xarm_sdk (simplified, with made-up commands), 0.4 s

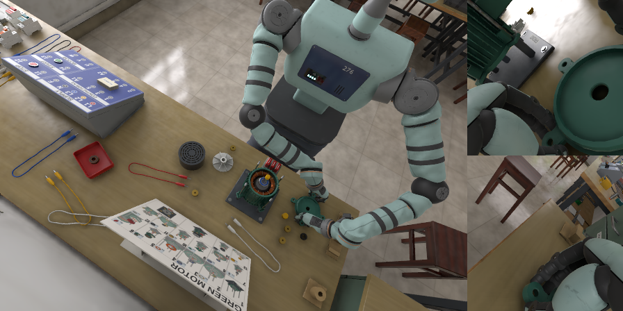R 279 226 794, 0 0 -100, 1 100 0, 13, tips 12 26 104, 20 52 106, 5 52 105. L 408 226 795, 0 0 -100, 1 100 0, 14, tips 13 -25 104, 20 -52 105, 5 -52 105. Base. Camera 748 -42 1659, -44 -12 -89, -52 84 15
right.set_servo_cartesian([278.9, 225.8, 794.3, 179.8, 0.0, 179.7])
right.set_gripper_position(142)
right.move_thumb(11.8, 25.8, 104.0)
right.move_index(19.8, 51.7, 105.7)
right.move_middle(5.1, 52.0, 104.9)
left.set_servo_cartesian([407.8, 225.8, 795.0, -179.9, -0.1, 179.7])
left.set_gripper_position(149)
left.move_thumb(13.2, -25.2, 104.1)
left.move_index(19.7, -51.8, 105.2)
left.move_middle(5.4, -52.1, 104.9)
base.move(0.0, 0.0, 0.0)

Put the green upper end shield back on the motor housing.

right.set_servo_cartesian([278.8, 225.8, 807.0, 179.8, 0.0, 179.7])
right.set_gripper_position(0)
right.move_thumb(13.9, 37.2, 101.0)
right.move_index(18.9, 44.8, 103.7)
right.move_middle(5.2, 47.2, 103.1)
left.set_servo_cartesian([407.8, 225.6, 807.0, -179.9, -0.1, 179.7])
left.set_gripper_position(0)
left.move_thumb(13.2, -38.5, 100.3)
left.move_index(18.7, -43.9, 103.2)
left.move_middle(4.6, -45.0, 102.5)
